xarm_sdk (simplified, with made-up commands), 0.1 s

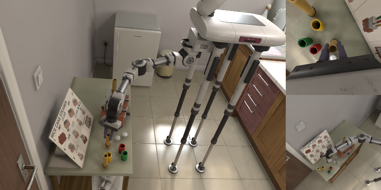R 749 501 97, 12 23 -96, 90 -43 1, 26. Base. Camera 715 1347 1113, -12 -77 -62, -99 6 12
arm.set_servo_cartesian([749.4, 501.2, 97.1, 179.6, -15.2, 64.8])
arm.set_gripper_position(200)
base.move(0.0, 0.0, 0.0)

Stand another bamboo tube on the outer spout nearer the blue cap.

arm.set_servo_cartesian([748.5, 498.7, 108.1, 179.6, -15.3, 64.8])
arm.set_gripper_position(178)
base.move(0.0, 0.1, 0.0)
